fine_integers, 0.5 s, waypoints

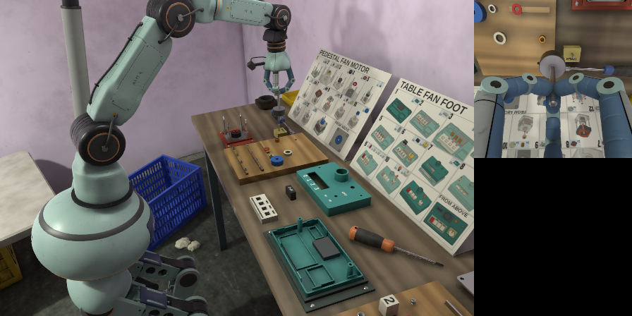R 544 164 192, 0 0 -100, 51 86 0, 3, tips 0 -9 132, 8 5 132, -8 5 132. Base. Camera 111 -935 633, 20 84 -50, 95 -29 -9
54435,16376,19171,8233,30297,1,253,0,-936,13186,779,493,13218,-786,482,13219,0,0,0

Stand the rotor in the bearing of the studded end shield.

44677,24811,21575,8255,30346,2,0,0,252,12291,-814,-421,11815,814,-426,11817,0,-5,0
